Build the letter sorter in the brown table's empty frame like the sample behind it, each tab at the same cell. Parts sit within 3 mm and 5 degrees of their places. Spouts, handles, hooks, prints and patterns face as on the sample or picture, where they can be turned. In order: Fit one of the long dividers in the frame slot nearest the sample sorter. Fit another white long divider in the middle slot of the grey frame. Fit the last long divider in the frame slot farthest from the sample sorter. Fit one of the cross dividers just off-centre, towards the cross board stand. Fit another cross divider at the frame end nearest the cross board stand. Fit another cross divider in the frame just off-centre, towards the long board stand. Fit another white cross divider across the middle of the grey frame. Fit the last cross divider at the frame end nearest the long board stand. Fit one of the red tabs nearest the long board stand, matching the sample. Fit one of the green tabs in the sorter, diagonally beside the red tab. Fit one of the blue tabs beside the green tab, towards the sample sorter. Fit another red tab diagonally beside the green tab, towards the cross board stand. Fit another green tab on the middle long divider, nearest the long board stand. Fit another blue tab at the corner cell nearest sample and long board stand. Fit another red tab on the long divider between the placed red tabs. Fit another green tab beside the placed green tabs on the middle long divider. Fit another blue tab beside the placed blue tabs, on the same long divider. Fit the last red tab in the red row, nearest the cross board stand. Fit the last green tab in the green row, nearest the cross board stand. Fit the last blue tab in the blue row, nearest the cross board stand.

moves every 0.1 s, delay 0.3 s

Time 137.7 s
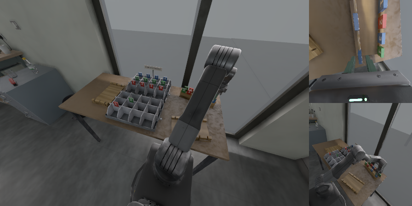C546 R619650408499600500551500586032e561545352 E519546

hold
hold
R499499500500500500468
R499499500
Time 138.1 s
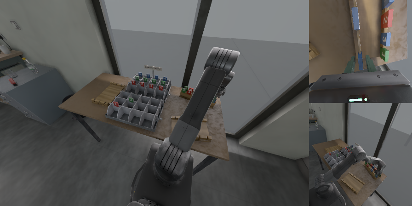C546 R619656407499600500551500586032e562547353 E519546

hold
hold
hold
hold
hold
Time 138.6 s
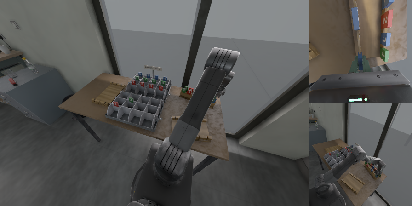C546 R619656407499600500551500586011e562547354 E519546

hold
R499491499
R499482499
R497471499
R491466500
R473471502500499500500
R456482503500498500500
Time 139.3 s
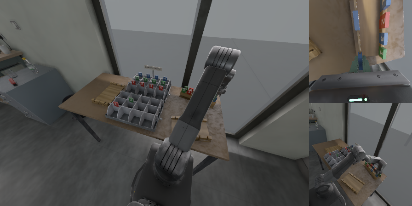C546 R619650407499600500551500586011e561546352 E519546

R446491504500498500500
R444496504500498500500
R444498504500498500500
R444498504500498501500
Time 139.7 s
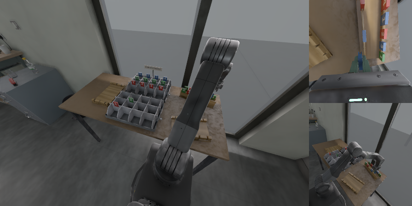C546 R606640408500600500550500587011e553537349 E519546

R444498504500498501500
R445498504500498500500
R445498504500498500500
R444498504500498501500
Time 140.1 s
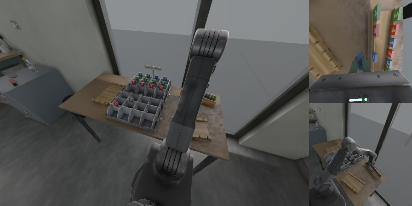C546 R582639411500600500547500588011e540530346 E519546

R444499504500498501500
R445498504500498500500
R445498503500497500500
R445498504
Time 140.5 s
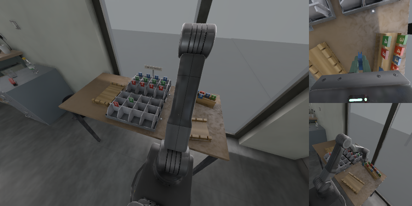C546 R558639413500600500544500590011e528526344 E519546

R445498504501498501500
R445498504501498501500
R446498503500498501500
R446498504500498501500
